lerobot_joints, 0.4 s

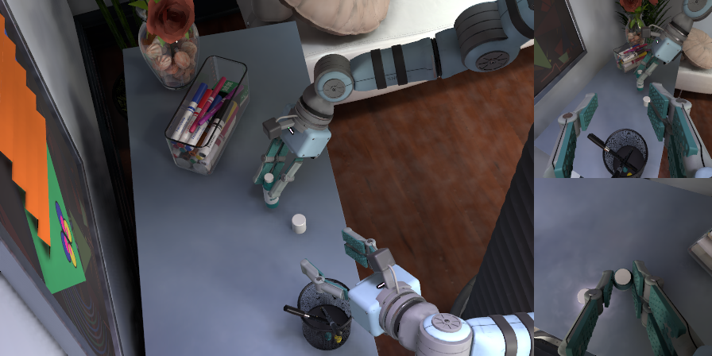R joints 33 9 46 -152 51 -35, 570 -234 748, 52 22 -83, 35 -94 -3, 23. L joints 22 -3 79 57 -70 105, 514 8 900, 42 -81 -40, -90 -41 -11, 64. Torso joints 368. Camera 619 504 1894, -3 -55 -84, -99 16 -7
{"right_j1.pos": 33.2, "right_j2.pos": 8.7, "right_j3.pos": 46.2, "right_j4.pos": -152.1, "right_j5.pos": 50.8, "right_j6.pos": -35.1, "right_grip.pos": 19, "left_j1.pos": 22.3, "left_j2.pos": -2.6, "left_j3.pos": 78.7, "left_j4.pos": 57.0, "left_j5.pos": -70.0, "left_j6.pos": 105.5, "left_grip.pos": 53, "t1.pos": 368.1}

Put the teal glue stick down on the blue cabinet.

{"right_j1.pos": 35.7, "right_j2.pos": 7.7, "right_j3.pos": 36.6, "right_j4.pos": -152.1, "right_j5.pos": 44.1, "right_j6.pos": -38.4, "right_grip.pos": 0, "left_j1.pos": 22.5, "left_j2.pos": -2.5, "left_j3.pos": 78.3, "left_j4.pos": 57.1, "left_j5.pos": -69.9, "left_j6.pos": 105.3, "left_grip.pos": 53, "t1.pos": 368.1}
